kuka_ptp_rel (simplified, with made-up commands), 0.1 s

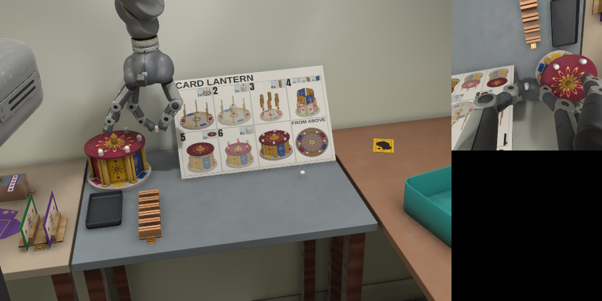R joints 5 66 -7 82 0 39 -117, 666 -107 151, 0 -1 -100, 0 100 -1, 6, tips 0 -16 175, 30 109 169, 0 14 178, -30 108 168. Torso joints 903. Camera -506 -407 688, 88 11 -46, 9 -99 -6

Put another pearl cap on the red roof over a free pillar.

PTP_REL {A1 -2.41, A2 0.54, A3 -0.10, A4 -1.32, A5 -0.26, A6 0.95, A7 2.24}
GRIP(0.0)
